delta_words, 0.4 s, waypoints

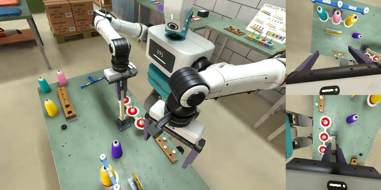R -71 536 528, -1 100 0, -84 -1 -54, 17. L 98 450 222, 0 100 0, -79 0 61, 128. Base. Camera 1499, 4 70 71, 100 -6 0

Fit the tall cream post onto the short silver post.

R left 1 down 14 tipaway 0 close 16 L left 1 near 1 tipaway 0 B500500500
